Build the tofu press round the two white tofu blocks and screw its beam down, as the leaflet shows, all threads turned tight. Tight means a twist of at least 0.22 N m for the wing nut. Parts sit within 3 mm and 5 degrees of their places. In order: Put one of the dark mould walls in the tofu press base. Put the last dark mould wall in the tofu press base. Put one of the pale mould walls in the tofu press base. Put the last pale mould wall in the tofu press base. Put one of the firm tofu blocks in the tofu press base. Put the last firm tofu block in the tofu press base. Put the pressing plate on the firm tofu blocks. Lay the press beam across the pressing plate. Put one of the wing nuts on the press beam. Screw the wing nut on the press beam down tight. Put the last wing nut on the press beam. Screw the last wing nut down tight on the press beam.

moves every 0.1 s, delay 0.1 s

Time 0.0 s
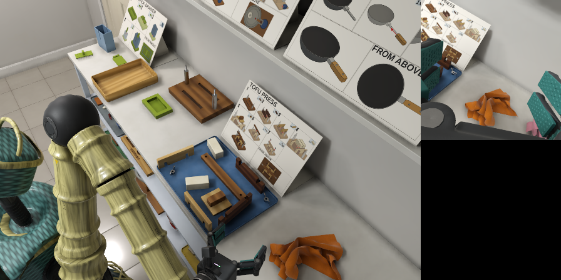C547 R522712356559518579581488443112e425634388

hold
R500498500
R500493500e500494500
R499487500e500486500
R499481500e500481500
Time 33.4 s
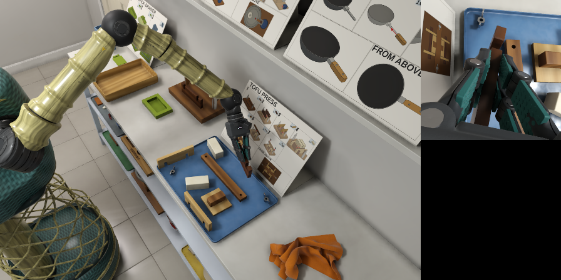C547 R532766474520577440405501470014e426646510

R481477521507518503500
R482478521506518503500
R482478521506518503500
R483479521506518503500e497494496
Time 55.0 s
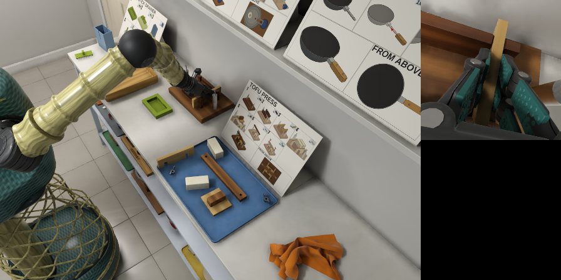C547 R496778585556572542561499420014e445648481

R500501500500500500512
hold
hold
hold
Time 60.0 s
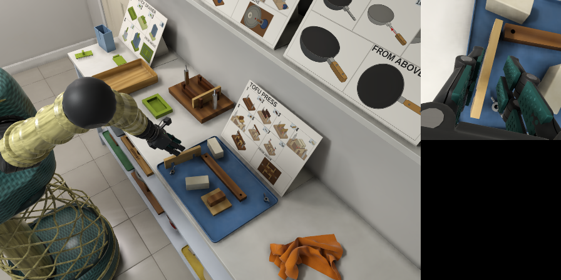C547 R464771489551582527547500412029e433630398

hold
hold
R506510504
R513520508500500501500
R515527509
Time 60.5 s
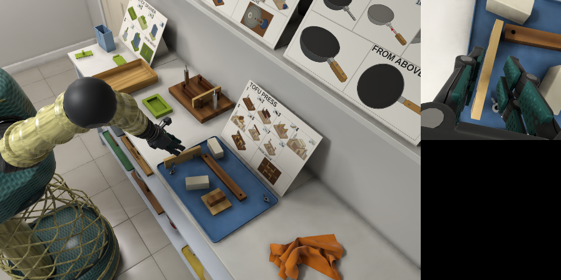C547 R465772490551582527547500412029e435631399

R512526506e523526507
R506521504e518522503
R503514502e512516501
R501507502e507509500
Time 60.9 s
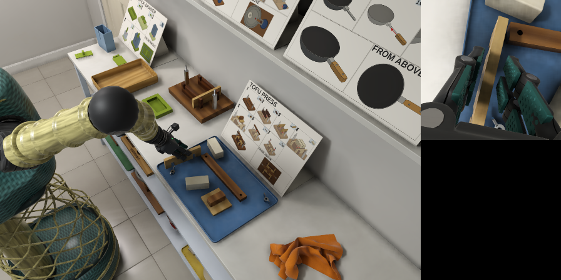C547 R470783493550582527547500412029e444641403

Re502503499
R499500500
R499500500500500500471
hold
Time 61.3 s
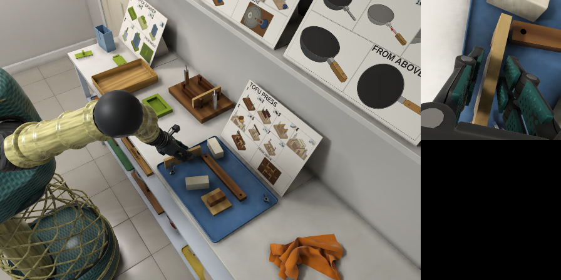C547 R470785493550582527547500412029e446643403

hold
hold
hold
hold
R500487505
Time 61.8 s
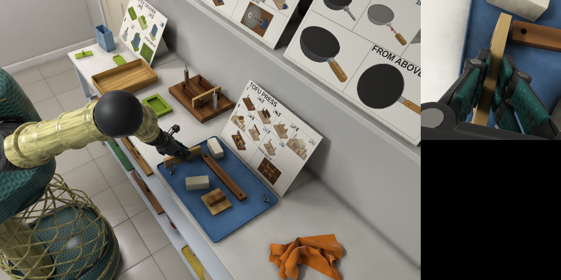C547 R470785493550582527547500412014e446643403

R501475512499500499500
R501471525499501498500e487471530
R502472539499502498500e490474542
R503475545499502498500e490476549
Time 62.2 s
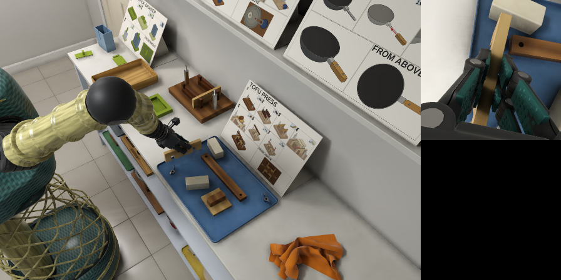C547 R471777499552582526547499412014e441635410

R503477546499501498500e488478548
R503477547e487482545
R502478548500499499500e487484542
R502480549501497499500
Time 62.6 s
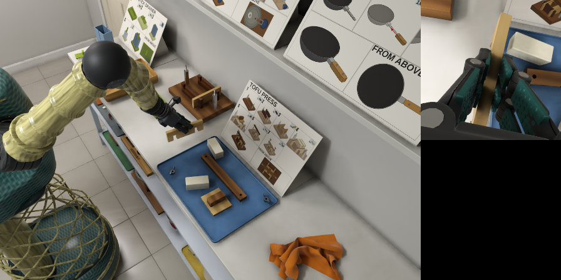C547 R473767519554581523545496411014e436625432

R503482550501497500500
R503484549501497500500
R502486551501496500500e491497535
R503489551502497500500e495501533
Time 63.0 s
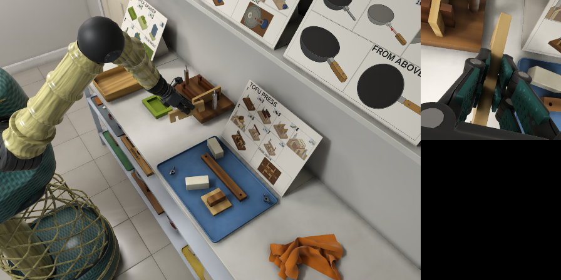C547 R474759541554580526548496412014e430620450

R504490550502497501500e495503533
R503492550502497501500e496505533
R503494551501497500500e497508534
R503497552501497500500e499512534
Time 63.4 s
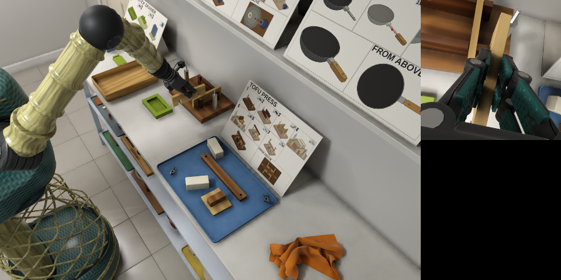C547 R476755563551581530552499414014e427621466

R503499552501497501500e501515533
R503502552501497501500e504518532
R504503550500497501500e506521531
R504505548500496501500e507523529
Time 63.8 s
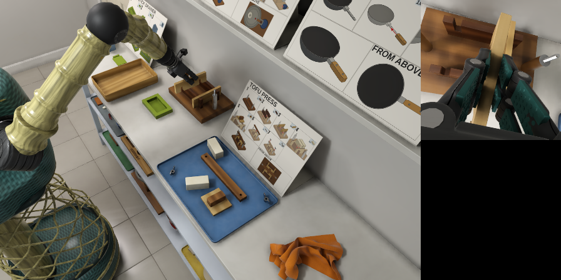C547 R477755586549581532555500417014e428627481

R503507544500496501500e508524525
R503511532500497500500e507522521
R503514520500498500500
R501512509
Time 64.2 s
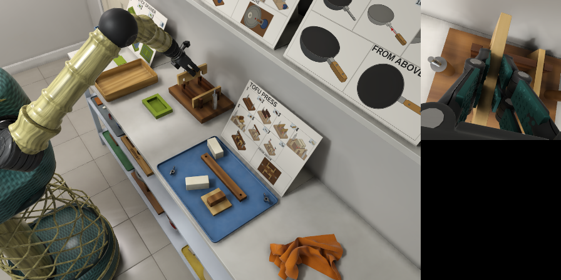C547 R478758605546583533559499419014e431637492

R500508502
R500504499
R500502499
hold
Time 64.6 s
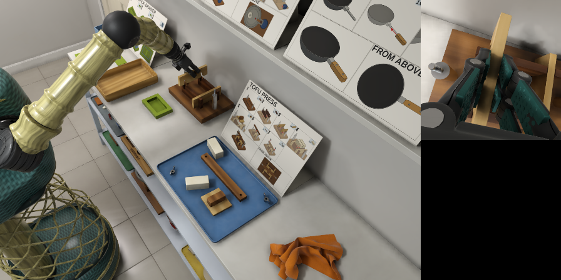C547 R479762608545582534560500420014e431640496

hold
hold
R501505499
R501511499500499500500
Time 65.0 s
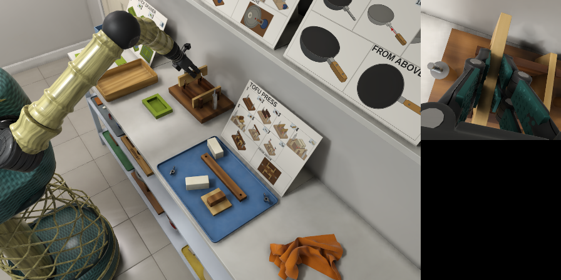C547 R479763608545582534560500420014e431640496

R501515499
R500515499
R500513500
R500509500
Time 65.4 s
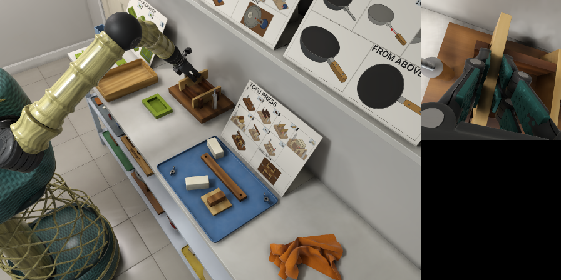C547 R479769607545582534560500420014e432643498

R499506500
R499504500e502503501
R499504501e502504502
R500505500e501503502
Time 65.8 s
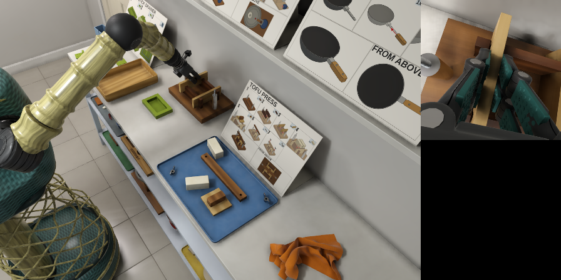C547 R479772607545582534561500420014e432644500

Re500502502
hold
hold
R500503500
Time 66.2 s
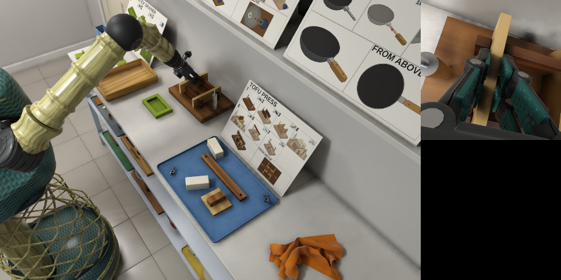C547 R479773607545582534561500420014e432645500

R500508500
R500510500
R500509500
R499507500
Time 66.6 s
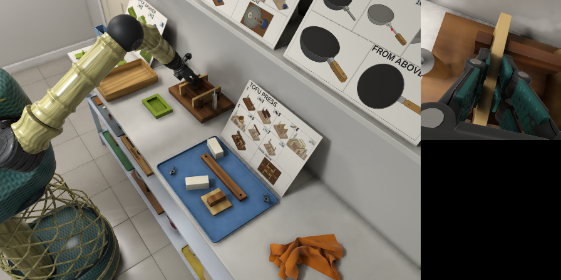C547 R479777607545582534561500420014e432646502

R499505500
hold
hold
R500501501500500500512
hold
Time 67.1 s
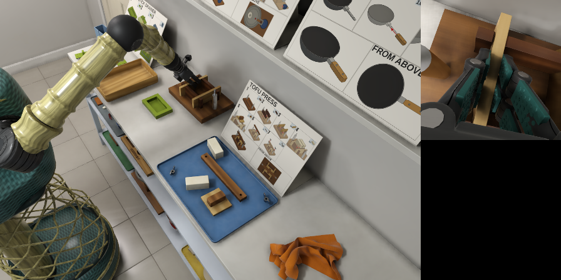C547 R479778607545582534561500420014e432647503

hold
hold
hold
hold
hold
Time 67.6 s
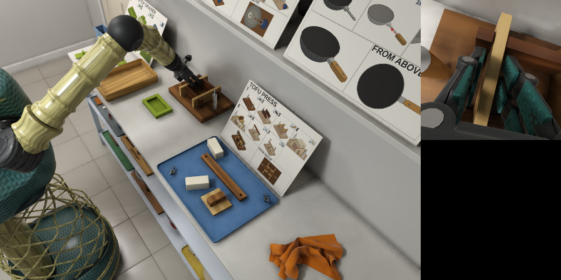C547 R479778608545582534561500420026e432648503

R499486500e501494492
R498471499e500486485
R499458494e497478479
R499455487500501500505e497474474
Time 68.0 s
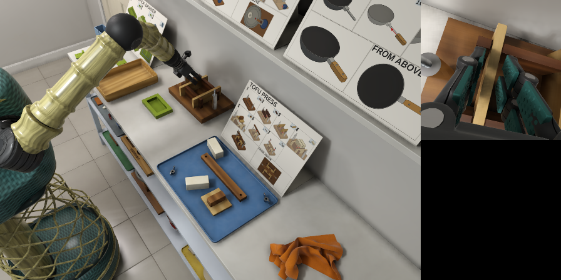C547 R479770607545582534561500420026e432645500

R500467472500503500500e497473470
R503483456501506500505e496475468
R504495448501506500500e496477469
R504499447501506500504e496480470
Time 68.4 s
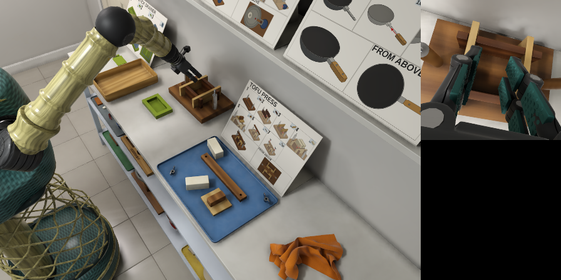C547 R479758593548582533556501417035e430633487

R503501447501506499500e497482471
R503503446501505497504e500486469
R504503445500505497500e503489467
R504504444500505497504e506493464
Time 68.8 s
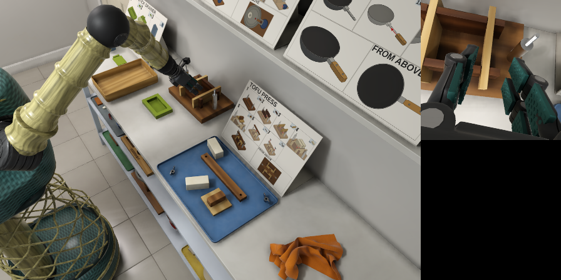C547 R481759567553579530549501413043e430624470

R504504446499505497500e506494465
R503505448497504498504e504495468
R503506448495504499500e500494471
R503507447494504501503
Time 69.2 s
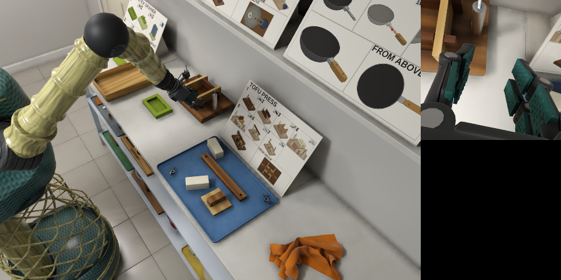C547 R482760546557578526544498410051e432623458

R503507447493504504500
R502508446492504506503
R503508446491505508500e489488487
R503509446491506510500e491490487
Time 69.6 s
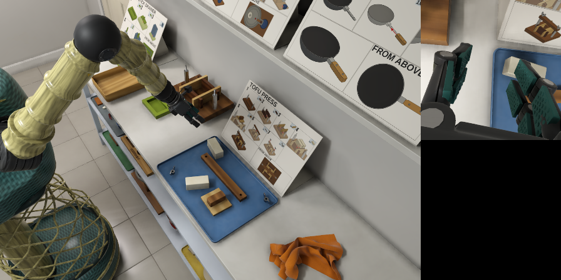C547 R483763523553583515540491409058e429619448

R503510448492506513500e495495483
R502510448493506514500e503502471
R503510447494507515500e512511455
R503511446495508515500e517519443
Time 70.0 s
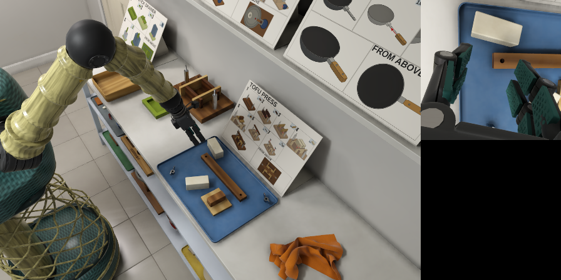C547 R484768499537593502533488407058e428617437

R502513447497508516500
R502513449499509515500
R502513452501509514500
R501512456502509512500
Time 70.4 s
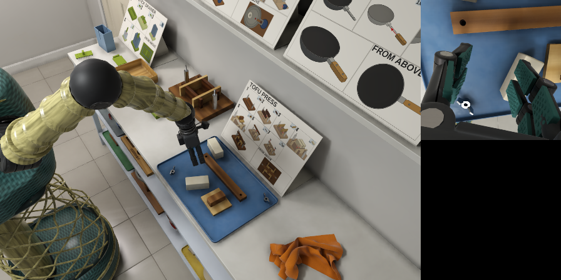C547 R485773477515599496524492403058e434626411

R501510462502508510500
R501508471502506508500
R500505481501504505500e500514475
R500502489500503502500
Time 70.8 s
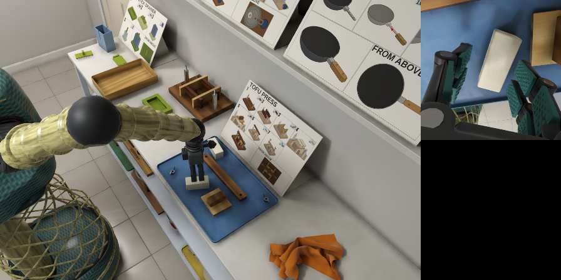C547 R486777462501600499514499401058e435636391

R500501495
R500500498500500501500
hold
hold
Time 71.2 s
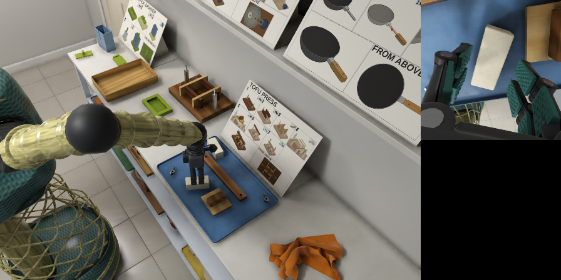C547 R486778459499600500513500401058e435639386

R499500502
hold
hold
hold
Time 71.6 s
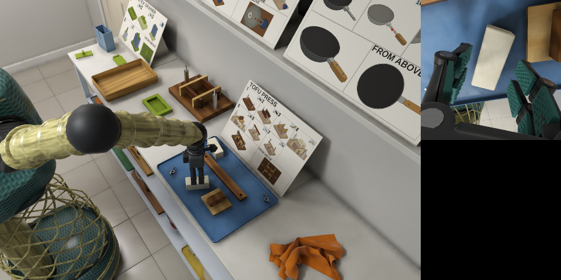C547 R486778460499600499513500401058e435639387

R500512500
R501523501
R501524501
R500517500
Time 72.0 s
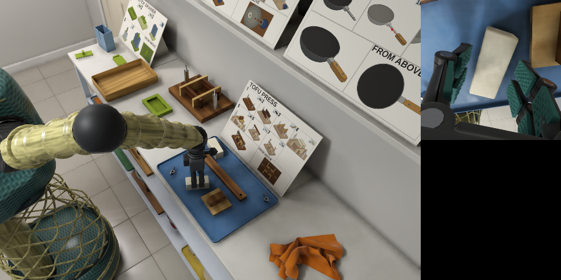C547 R486784460499600499513499401058e438641389

R499508500
hold
hold
R500499500500500500474
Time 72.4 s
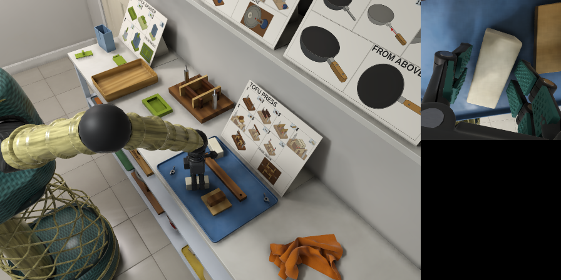C547 R486788460499600499513500401058e440643391

hold
hold
hold
hold
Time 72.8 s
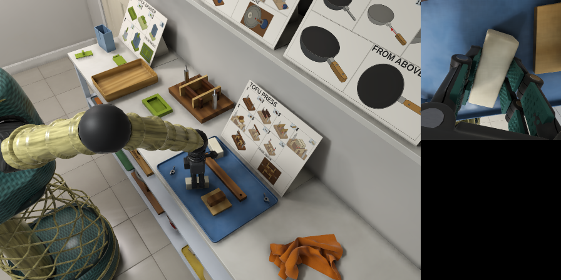C547 R486787460499600499513500401034e440643390

hold
R500489505500502500500
R500477513500503500500
R500472528500506499500e496486515
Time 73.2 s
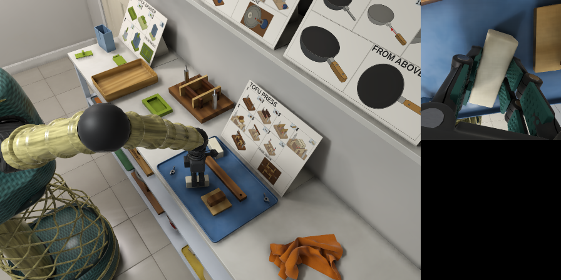C547 R486785461499600500511500401033e440642391

R499473541500509499500e501486527
R499475548500510500500
R500477549500510501500
R500478548500511501500
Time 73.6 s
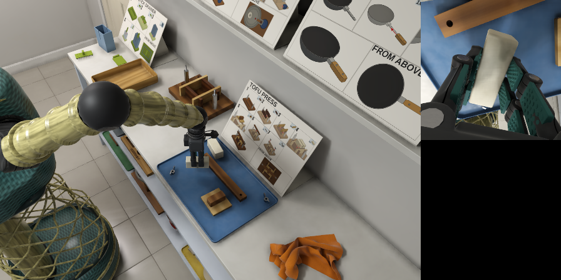C547 R486773479499600499498499400033e439635401

R500478549500511500500
R499479550501510500500
R499480551501510500500
R500482550500511500500
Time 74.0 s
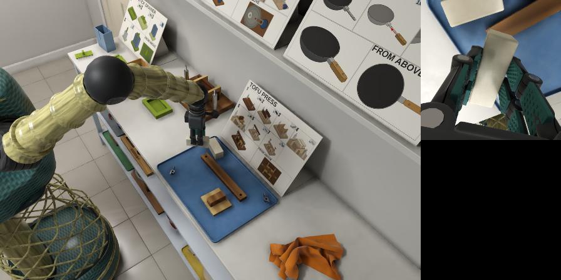C547 R486764500499600499481499402033e439630419

R500484550500511500500
R500485551501511499500
R499486551501511500500
R499488552501511500500
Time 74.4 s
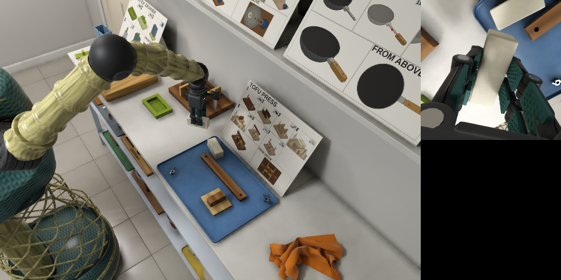C547 R487758523499600499465499406033e438627438

R500490552501511500500
R500491553500511500500
R499492552500512500500
R499494552501512499500e496509541
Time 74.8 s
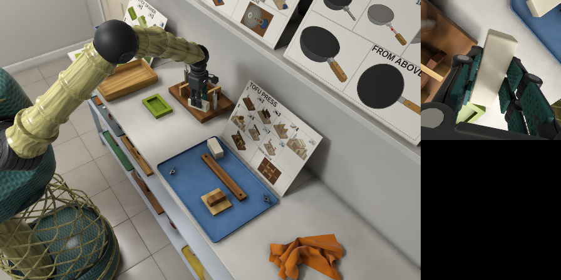C547 R487754546498600499449498414033e437628458

R500496552501511499500
R501498552501511500500
R500499553501511500500
R499501553500511499500
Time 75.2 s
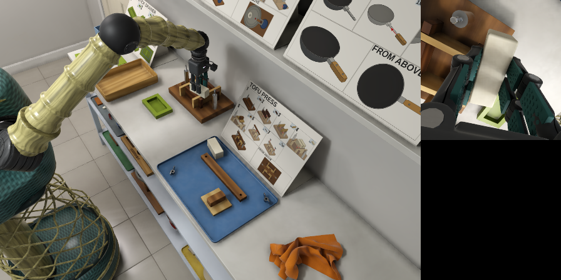C547 R487753569498600500435499424033e435633477

R499502552500511499500
R500506548501511500500
R500511541501509500500
R501518526501506499500
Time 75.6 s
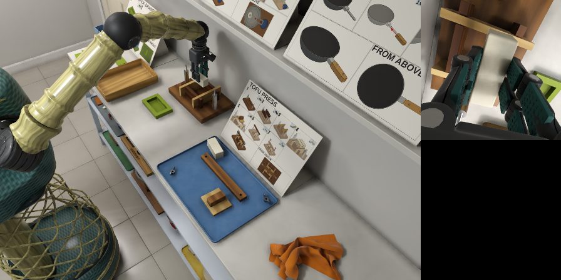C547 R487755591498600499423498436033e432642497

R501522511
R501518502
R502509499
R500504499500500500500
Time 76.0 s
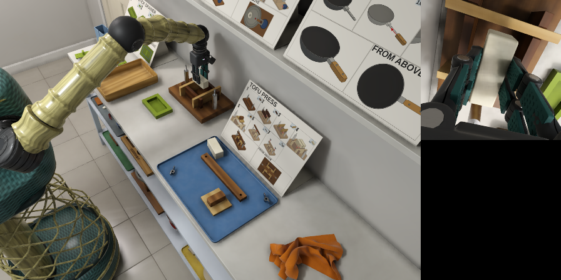C547 R487763596499600500421499439033e432649504

hold
R500500500
hold
R501500498
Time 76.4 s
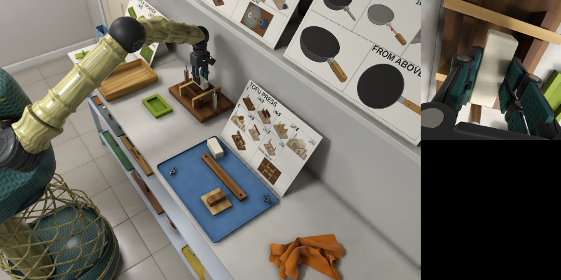C547 R487764596499600500421499439033e433650505

R500499499
hold
hold
hold
hold
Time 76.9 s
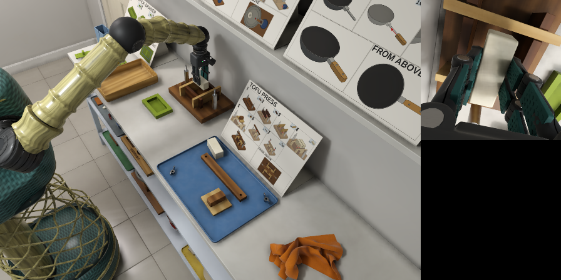C547 R487764596499600500421499439033e433650505

R499508499500501500500
R498518499499501499500
R499524500
R500524500
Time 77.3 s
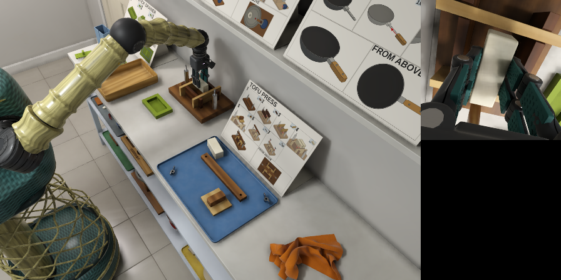C547 R487769596500600499420499439033e433651506

R500523499
R499519500
R499514500
R499508500
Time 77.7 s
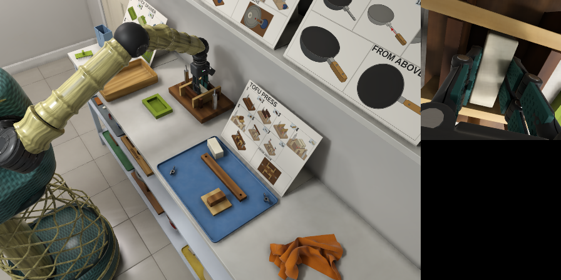C547 R487779595500600499420499439033e434657508

R500503500
hold
hold
R500501500500500500513
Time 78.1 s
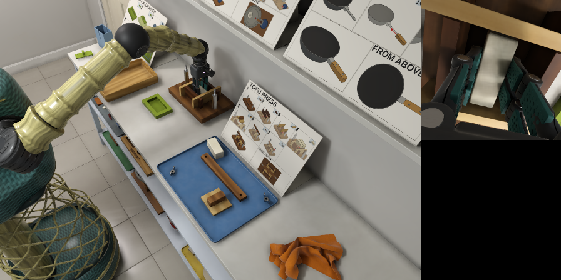C547 R487780595500600499420499439033e435658509

hold
hold
hold
R499499500
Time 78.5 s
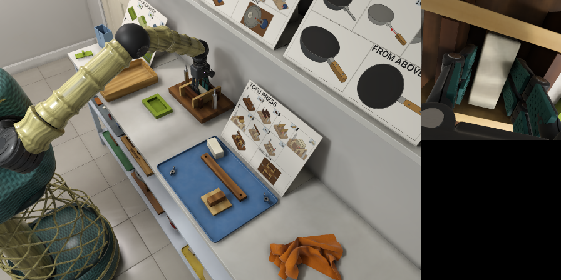C547 R487781595500600499420499439046e435658509

hold
hold
R500491500
R500482501
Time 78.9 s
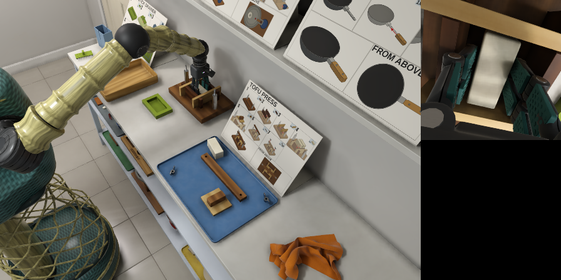C547 R487780595500600499420499439046e435658509

R501477501
R502480501500500500524
R505489504
R508497507500500500535
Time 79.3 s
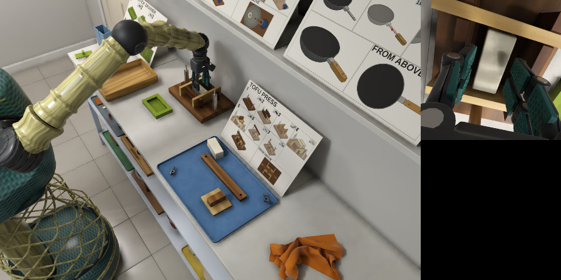C547 R488772596500600499420499439054e433654507

R507502506
R505503504
R502503502
hold
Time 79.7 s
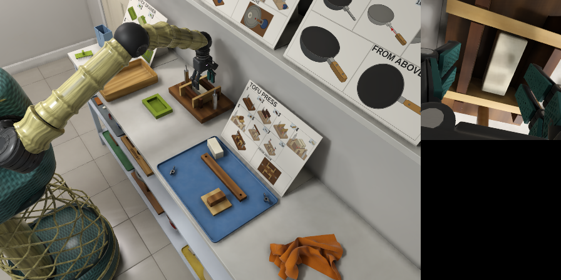C547 R491772598500600499420499439083e434657509

hold
R500499500
R500501500
R500508500
R500516500
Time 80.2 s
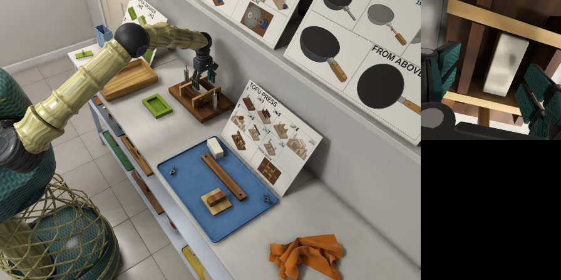C547 R491773598500600499420499439083e434658509

R500521501
R500522501
R502515502
R505506503
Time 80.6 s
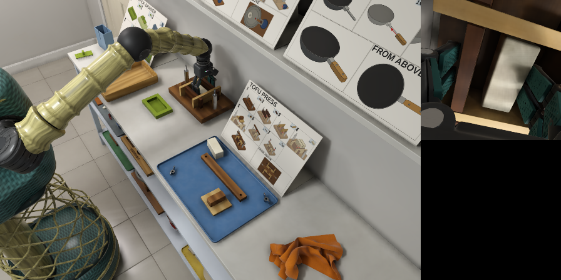C547 R491782599500600499420499439083e436662511

R506501504
R506501505
R506500505
R505499504
